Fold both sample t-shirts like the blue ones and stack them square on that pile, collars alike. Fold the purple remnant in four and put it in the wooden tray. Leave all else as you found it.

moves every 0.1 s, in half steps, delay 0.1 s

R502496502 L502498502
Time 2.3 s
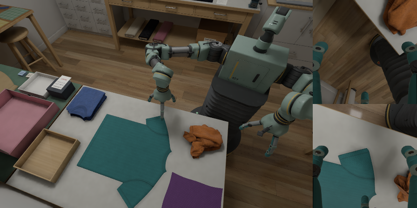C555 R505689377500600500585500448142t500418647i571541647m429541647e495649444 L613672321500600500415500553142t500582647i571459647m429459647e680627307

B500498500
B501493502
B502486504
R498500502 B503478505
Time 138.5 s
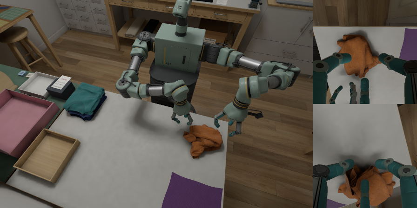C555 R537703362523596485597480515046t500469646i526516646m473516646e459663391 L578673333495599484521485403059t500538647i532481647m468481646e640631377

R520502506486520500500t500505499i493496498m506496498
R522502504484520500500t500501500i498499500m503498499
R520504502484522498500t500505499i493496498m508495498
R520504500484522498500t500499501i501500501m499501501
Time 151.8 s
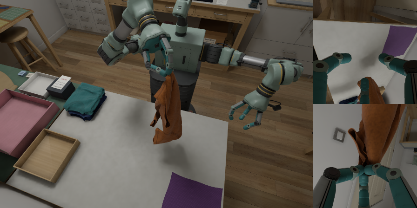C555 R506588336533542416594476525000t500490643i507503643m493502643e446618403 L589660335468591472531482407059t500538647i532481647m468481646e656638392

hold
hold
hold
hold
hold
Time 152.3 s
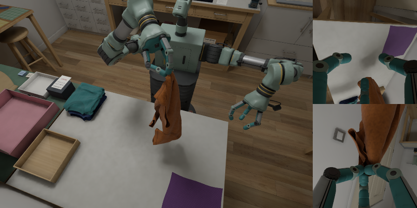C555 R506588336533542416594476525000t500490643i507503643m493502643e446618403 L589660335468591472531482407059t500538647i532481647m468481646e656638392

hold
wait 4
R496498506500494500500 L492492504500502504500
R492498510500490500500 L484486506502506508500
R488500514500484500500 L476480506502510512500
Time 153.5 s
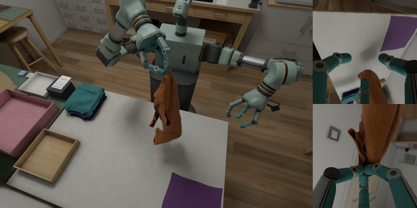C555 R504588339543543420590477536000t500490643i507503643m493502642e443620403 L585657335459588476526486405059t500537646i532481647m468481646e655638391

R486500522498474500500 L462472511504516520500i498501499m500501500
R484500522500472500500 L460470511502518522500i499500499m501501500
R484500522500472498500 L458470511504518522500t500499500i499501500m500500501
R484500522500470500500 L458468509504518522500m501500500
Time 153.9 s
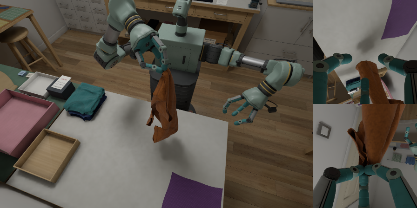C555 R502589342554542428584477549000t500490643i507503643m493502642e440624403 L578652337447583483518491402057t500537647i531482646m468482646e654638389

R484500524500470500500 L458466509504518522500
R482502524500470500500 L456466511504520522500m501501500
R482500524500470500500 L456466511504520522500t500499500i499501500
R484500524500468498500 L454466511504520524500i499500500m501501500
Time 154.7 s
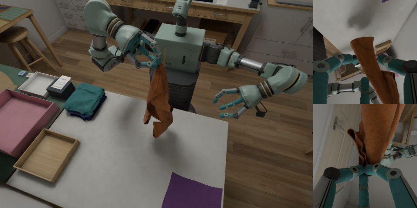C555 R498590350577543453560476577000t500490643i507503643m493501642e437628404 L562641340425566502496499400054t500535647i530483647m469483647e648639382

R484500522500472500500 L456470511504518522500t500499500i499500500
R484500522498472500500 L458470511504516522500m501501500
R486500522498472500500 L460472509504516520500
R488500520500474500500i472484475 L462472509504516520500
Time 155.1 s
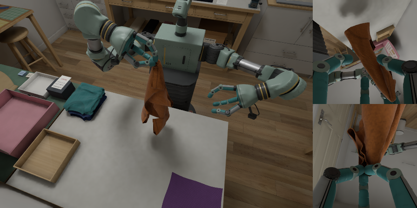C555 R495591353584543467545477586000t500490643i507503643m493501642e436628404 L554635341417555513485500401052t500534647i529483646m470483647e644640378

R488500520500476500500 L462474509504516518500t500499500
R488500518500478500500 L466474509504514516500
R490500518500480500500 L468476509502514516500
R490500516500482500500 L472480509502512514500
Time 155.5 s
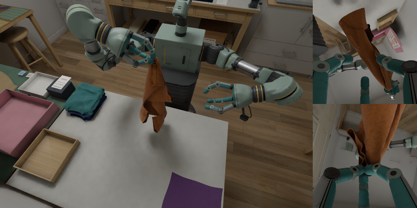C555 R493591357588542481531477592000t500490643i507503643m493501642e437626404 L548631342413545523475501403051t500533647i529483646m471483646e639641374

R492500514500484500500 L476482508502510512500
L486488506502506508500
L492492504
hold
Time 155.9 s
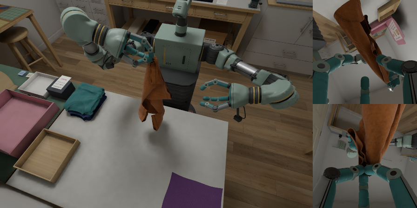C555 R492591359590542489522477595000t500490643i507503643m493501642e437625404 L544628343412538529469500405051t500533647i529483646m471483646e636642371

hold
hold
hold
hold
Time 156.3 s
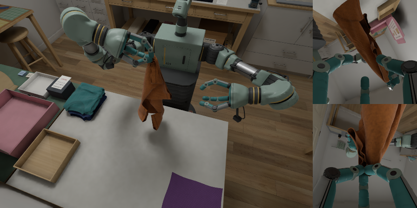C555 R492591359590542490522477595000t500490643i507503643m493501642e438625404 L544627343412537529469500405051t500533647i529483646m471483646e635642371

hold
hold
hold
hold
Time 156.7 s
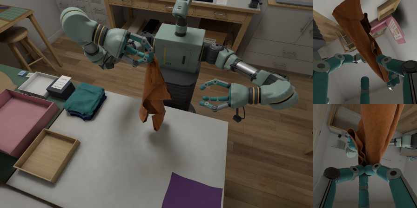C555 R492592359590543490522477595000t500490643i507503643m493501642e438625404 L544627343412537529469500405051t500533647i529483646m471483646e635642371

hold
hold
hold
hold
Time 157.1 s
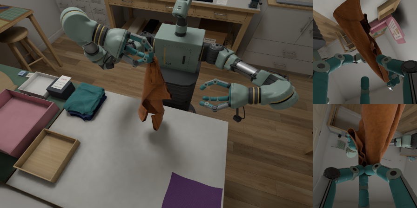C555 R492592359590543490522477595000t500490643i507503643m493501642e438625404 L544627343412537529469500405051t500533647i529483646m471483646e635642371

hold
hold
hold
hold
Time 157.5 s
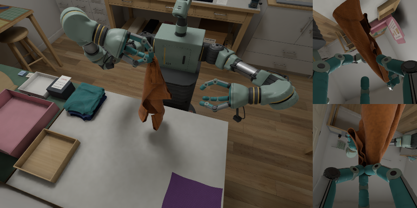C555 R492592359590543490522477595000t500490643i507503643m493501642e438625404 L544627343412537529469500405051t500533647i529483646m471483646e635642371

hold
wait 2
L486498504500502500500i499501500m501500500
L472500505500504500500i500501500
L458500505500506500500t500496499i496503499m505503499
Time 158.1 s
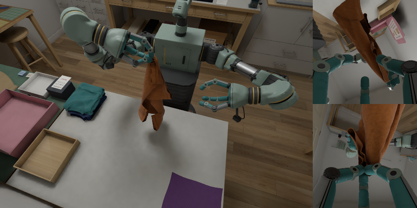C555 R492591359590543490522477595000t500490643i507503643m493501642e438625404 L543627343412537530468500405050t500533647i529483646m471483646e635642371

L450500503500508500500t500498500i498501500m502501500
L444500503500508500500t500495499i494503499m506503499e456488477
L442502505500508500500t500500501i499500501m500500501e451490475
L440500505498508500500t500497499i497502499m504502499
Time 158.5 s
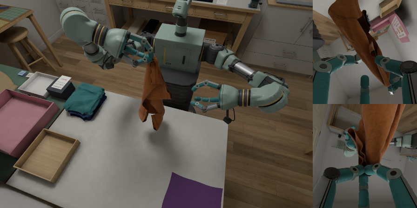C555 R492592359590542490522477595000t500490643i507503643m493501642e438625404 L534628343413537534464500407042t500529646i525486646m475485646e629642367

L440502505498508500500t500500501i500500501m500501500
L442502505500508500500i501500500m499500500
L446502505500508500500t500501500i500500501m500500501
L452500505500508500500i501500500m499499501
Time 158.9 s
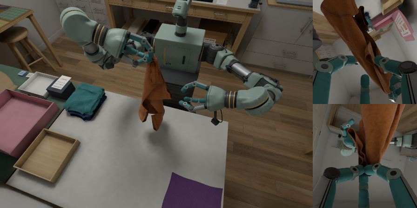C555 R492592359590542490522477595000t500490643i507503643m493501642e438625404 L524629344415537538459500409041t500529647i525486646m476486646e621640363

L460500505
L476498504
hold
L498496502500500500500
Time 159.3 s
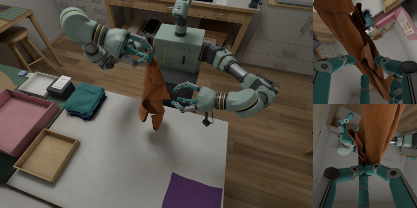C555 R492592359590542490522477595000t500490643i507503643m493501642e438625404 L517629344417537541456500410042t500529646i525486646m475486647e614640361

L500498504
L500498504
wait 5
L494500508
L488504512
L480510516
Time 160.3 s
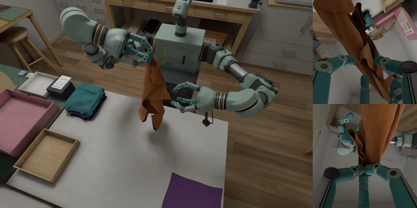C555 R492592359590542490522477595000t500490643i507503643m493501642e438625404 L517629344417537541456500410042t500529646i525486646m475486647e614640361

L474512519
L472512521
L472512521
L476510520
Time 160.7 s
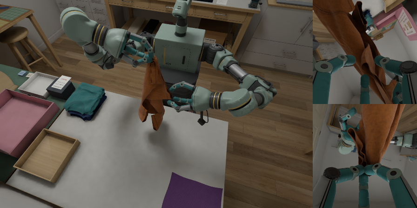C555 R492592359590542490522477595000t500490643i507503643m493501642e438625404 L513632347417537541456500410042t500529646i525486646m475486647e613641360

L480508516
L488504512
hold
hold
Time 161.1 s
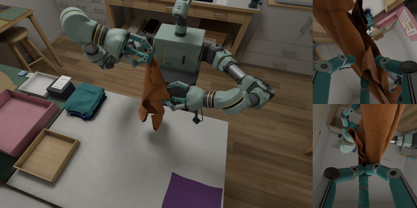C555 R492592359590542490522477595000t500490643i507503643m493501642e438625404 L510633349417537541456500410042t500529646i525486646m475486647e612643360

Lt500497500i497501500m502501499
Lt500495499i493503498m508504497
Lt500498500i498501500m502501500
Lt500495499i493504498m507504498
Lt500489496i486508494m514508494
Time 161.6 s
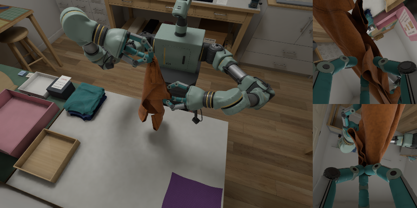C555 R492592359590542490522477595000t500490643i507503643m493501642e438625404 L510634349417537541456500410033t500526646i521488646m480488645e612643360

Lt500499500i499501500m501501500
Lt500495499i493504498m507504498
Lt500503503i505497504m494497504
Lt500498499i496502499m503502499
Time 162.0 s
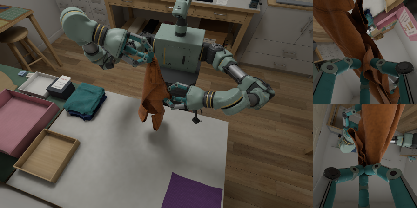C555 R492592359590542490522477595000t500490643i507503643m493501642e438625404 L510634349417537541456500410017t500519644i514492644m487492643e612643360

Lt500489495i487508493m513508493
Lt500498501i501499502m499499502
Lt500500501i499501501m501500501
Lt500492497i490506495m510505495
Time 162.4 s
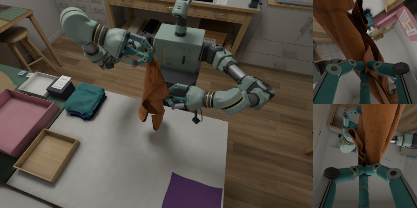C555 R492592359590542490522477595000t500490643i507503643m493501642e438625404 L510634349417537541456500410009t500515644i510495643m490494643e612643360

Lt500486493i482510488m518510489
Lm515509490
Lt500490496i488507492m511507493
Lt500488494i485509489m514509490
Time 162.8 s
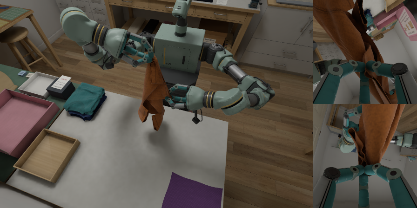C555 R492592359590542490522477595000t500490643i507503643m493501642e438625404 L510634349417537541456500410000t500511643i506496642m495496642e612643360

Lt500480488i476514480m523514480
Lt500479487i475515478m524515479
Lt500479486i474515477m525515477
Lt500479486
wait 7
L504488502494498500500
R498496506 L510478502488494498500
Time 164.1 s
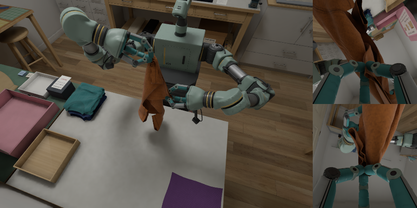C555 R492592359590542490522477595000t500490643i507503643m493501642e438625404 L510634349417537541456500410000t500510643i505497642m495496642e612643360

L516468502482490498500
R498494506 L518464502478488498500
R498496506 L518462500476488498500
R496496504 L520458500474488497500
